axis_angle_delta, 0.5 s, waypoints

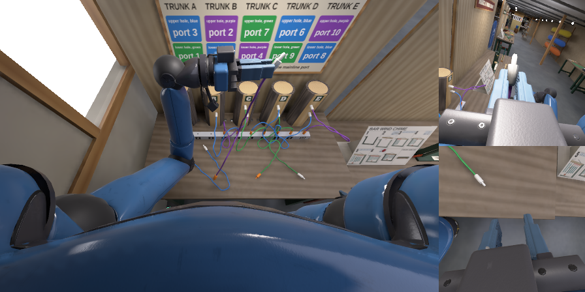R 211 -548 1095, 50 -22 -84, 19 -91 36, 36. L 412 -110 1522, 4 -100 3, -99 -4 14, 15. Base. Head 0 62. Camera 94 -1 1738, 47 0 -88, 0 -100 0

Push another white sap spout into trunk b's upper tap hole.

right position: 0.0 0.0 0.0
left position: 2.7 -10.2 -6.7; rotation: 0.15 0.91 0.38 9.6; gripper: 0.0
base: 0.0 0.0 0.0
